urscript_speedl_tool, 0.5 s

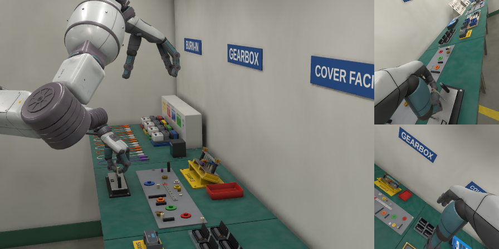R -116 151 1408, 0 100 0, 94 0 34, 119, tips 21 -14 152, 30 130 154, 6 130 155. L -292 608 1832, 6 100 -4, -86 7 50, 0, tips 24 -43 133, 27 -70 135, 9 -55 79. Base. Camera 691, -1 22 98, 100 2 0

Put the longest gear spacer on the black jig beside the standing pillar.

speedl(in_tool([0.000, 0.000, 0.000, 0.00, 0.00, 0.00]), a=5) # right
rq_move(0) # right
set_thumb([0.000, 0.000, 0.000]) # right
set_index([0.000, 0.000, 0.000]) # right
set_middle([0.000, 0.000, 0.000]) # right
speedl(in_tool([0.000, 0.002, 0.024, 0.00, 0.00, 0.00]), a=5) # left
rq_move(255) # left
set_thumb([0.000, 0.000, 0.000]) # left
set_index([0.000, 0.000, 0.000]) # left
set_middle([0.000, 0.000, 0.000]) # left
set_base([0.000, 0.000, 0.000])
